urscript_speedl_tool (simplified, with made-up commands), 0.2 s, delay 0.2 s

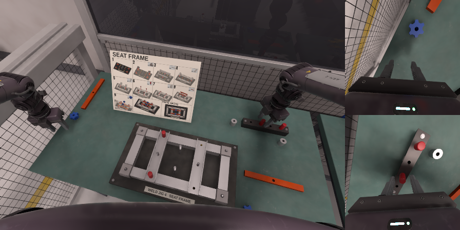R 430 665 420, 0 100 -1, 26 -1 -96, 42. L -517 668 380, 0 100 1, 98 0 18, 47. Base. Head 3 56. Camera 713, 0 83 56, 100 0 0

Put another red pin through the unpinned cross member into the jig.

right: speedl(in_tool([0.001, 0.003, 0.000, 0.00, 0.00, 0.00]), a=5)
right: rq_move(250)
left: speedl(in_tool([0.000, 0.000, 0.000, 0.00, 0.00, 0.00]), a=5)
left: rq_move(145)
set_base([0.000, 0.000, 0.00])
set_head([0.00, 0.00])
